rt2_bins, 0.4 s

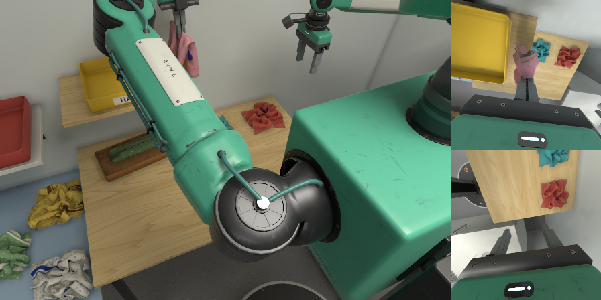R 587 -212 399, 1 0 -100, 100 0 1, 68. L 775 142 491, 0 0 -100, 1 -100 0, 2. Base. Camera -93 360 921, 62 -26 -74, -39 -92 1

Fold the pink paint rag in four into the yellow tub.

0 128 128 128 128 128 128 98 130 137 124 128 128 128 255 128 128 128
